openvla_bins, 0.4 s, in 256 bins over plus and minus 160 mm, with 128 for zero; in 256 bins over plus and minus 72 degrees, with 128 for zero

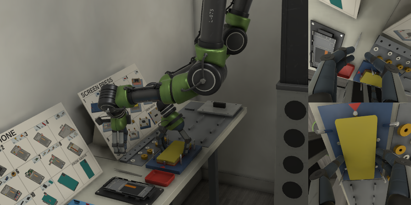R 77 178 1636, 8 93 36, -88 -11 46, 73, tips 0 -45 146, 12 45 147, -12 45 147. L -114 168 1557, 8 93 36, 19 -37 91, 23, tips 0 21 146, 12 -20 147, -12 -20 147. Base. Camera 1599, -8 -93 -36

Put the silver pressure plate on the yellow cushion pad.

128 123 127 128 128 128 159 128 126 128 128 130 128 128 130 128 128 128 128 128 128 128 47 128 128 128 128 128 128 128 128 128 128 128 128
